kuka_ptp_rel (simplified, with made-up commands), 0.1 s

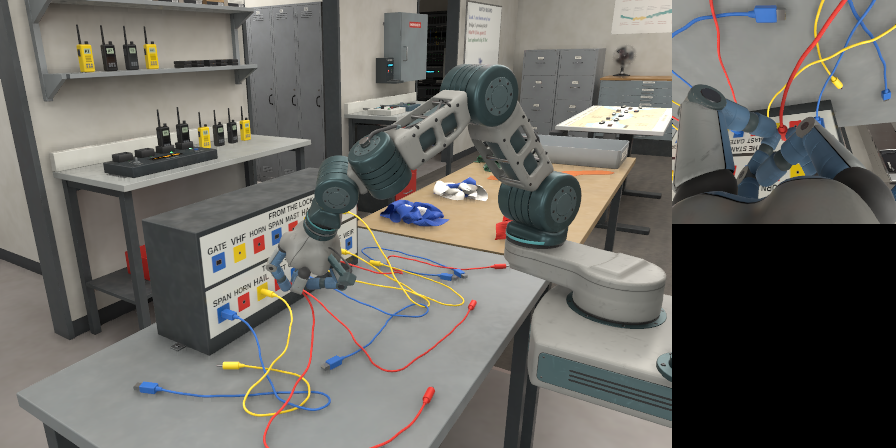R joints 18 -82 33 93 41 40 2, 573 258 146, 49 -14 -86, 77 53 36, 21, tips 0 -25 127, -23 0 99, 0 16 155, -19 0 156. Torso joints 585. Base. Camera -8 963 571, 54 -78 -31, -83 -56 -2

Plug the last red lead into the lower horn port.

PTP_REL {A1 1.14, A2 1.86, A3 0.31, A4 -1.06, A5 -3.35, A6 -1.47, A7 -4.20}
GRIP(6.6)
